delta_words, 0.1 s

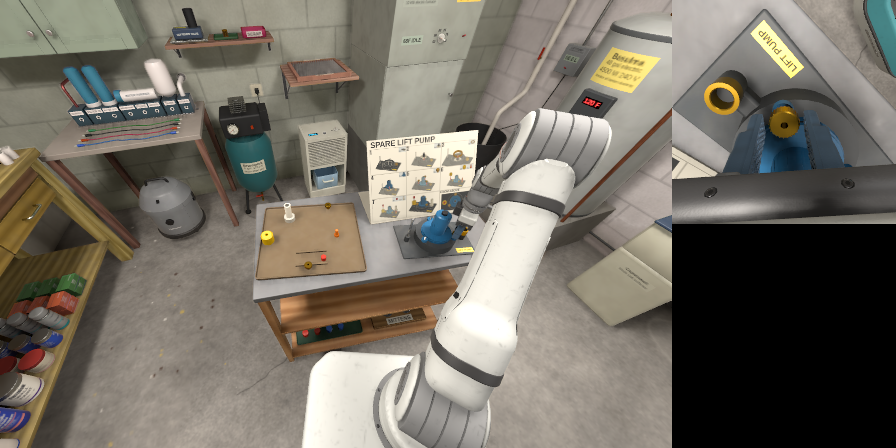R 425 648 555, -2 100 1, -53 0 -85, 34. Base. Camera 730, 0 74 67, 100 0 0

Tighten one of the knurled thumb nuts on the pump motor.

R up 1 tipaway 1 ccw 28 B500500500
